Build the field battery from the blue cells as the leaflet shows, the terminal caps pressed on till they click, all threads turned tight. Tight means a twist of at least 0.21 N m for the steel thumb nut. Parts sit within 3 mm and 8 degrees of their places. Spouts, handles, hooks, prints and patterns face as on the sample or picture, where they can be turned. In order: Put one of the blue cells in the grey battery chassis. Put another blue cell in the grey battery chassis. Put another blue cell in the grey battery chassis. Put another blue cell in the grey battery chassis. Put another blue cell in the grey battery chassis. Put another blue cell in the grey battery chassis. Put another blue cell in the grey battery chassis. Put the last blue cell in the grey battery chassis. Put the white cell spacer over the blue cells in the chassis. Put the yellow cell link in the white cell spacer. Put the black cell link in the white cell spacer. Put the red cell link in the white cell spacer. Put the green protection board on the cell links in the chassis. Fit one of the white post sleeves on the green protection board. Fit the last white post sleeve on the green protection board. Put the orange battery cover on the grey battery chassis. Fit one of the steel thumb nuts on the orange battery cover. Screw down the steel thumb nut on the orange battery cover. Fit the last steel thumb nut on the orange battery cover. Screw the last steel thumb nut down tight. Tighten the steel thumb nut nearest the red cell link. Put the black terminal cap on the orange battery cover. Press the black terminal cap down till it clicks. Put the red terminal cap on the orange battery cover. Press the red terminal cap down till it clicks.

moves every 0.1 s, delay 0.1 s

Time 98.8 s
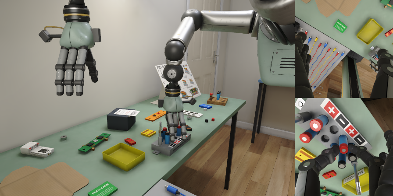C516 R525588441500600500522500402013t500484644i523578645m500514646r477578645e553479499 L459526380500600501514499599126t500576645i523426647m500426647r477426647e511442329

hold
Rt500508497m500487495
Rt500502499m500496499
Rt500499500m500501500
hold
Rt500499500m500501500
Rt500499500
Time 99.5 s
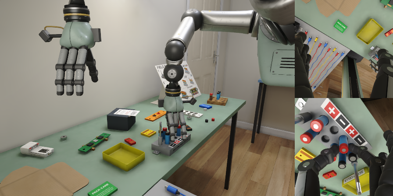C516 R525588442500600500522500402016t500482644i523577645m500516647r477577645e553479499 L459526380500600501514499599126t500576645i523426647m500426647r477426647e511442329

Rt500497500m500503500
Rt500493500i500509496m500507499r500509496
Ri500514493m500506500r500514493
Rt500496501i500517490m500504500r500517490
R501498500i500515490r500515490
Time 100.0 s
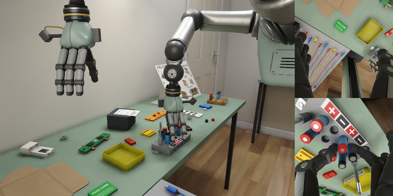C516 R525588442500600500522500402026t500477644i523584642m500521646r477584642e553479499 L459526380500600501514499599126t500576645i523426647m500426647r477426647e511442329

R502489501i500512491r500512491
R503478502i500509493r500509493
R505467506
R509461514
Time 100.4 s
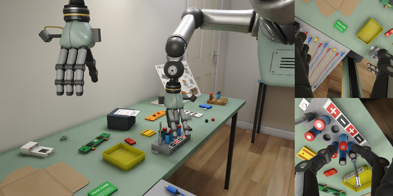C516 R526584442500600500522500402029t500476645i523600632m500522647r477600632e553476500 L459526380500600501514499599126t500576645i523426647m500426647r477426647e511442329

R517465526
R524475537e524480535
R527487543e528487539
R528497544e530495540
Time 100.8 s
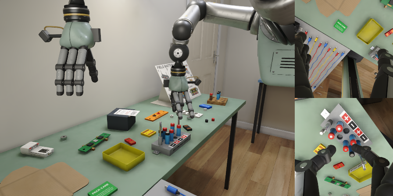C516 R531570450500600500522500402029t500476645i523602630m500522647r477602630e562466512 L459526380500600501514499599126t500576645i523426647m500426647r477426647e511442329

R529502545e532499539
R529503545e535501538
R529503546e539502537
R530504546e542503534
